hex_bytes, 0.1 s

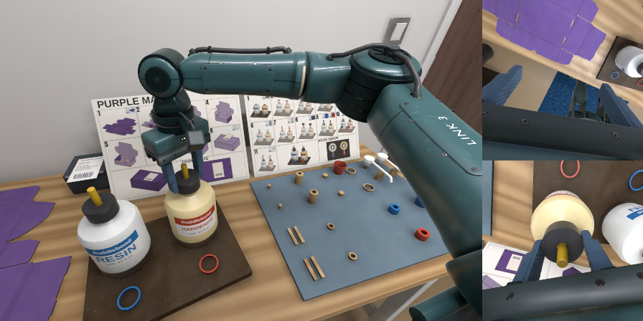R -113 296 338, 0 100 -1, -68 0 -74, 53. L -542 64 133, 0 100 0, 88 0 47, 110. Base. Head -19 36. Camera 487, 0 59 80, 100 0 0

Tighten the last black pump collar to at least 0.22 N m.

8018008008077F3A8E934800800800800800800000800800800800800
